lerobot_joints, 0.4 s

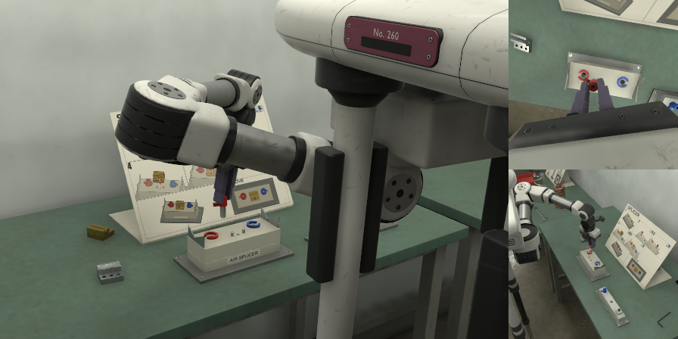R joints -87 108 80 136 80 83 -80, 583 110 144, 14 10 -98, 50 -86 -1, 16. Torso joints 654. Base. Camera -458 577 595, 84 -43 -33, -45 -89 2
{"j1.pos": -87.2, "j2.pos": 108.0, "j3.pos": 80.1, "j4.pos": 135.8, "j5.pos": 80.4, "j6.pos": 82.7, "j7.pos": -80.3, "grip.pos": 15, "t1.pos": 654.0, "forward.pos": 0.0, "left.pos": 0.0, "turn_left.pos": 0.0}

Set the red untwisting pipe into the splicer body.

{"j1.pos": -90.2, "j2.pos": 108.9, "j3.pos": 84.6, "j4.pos": 136.9, "j5.pos": 85.4, "j6.pos": 81.0, "j7.pos": -96.2, "grip.pos": 0, "t1.pos": 654.0, "forward.pos": 0.0, "left.pos": -0.1, "turn_left.pos": 0.0}
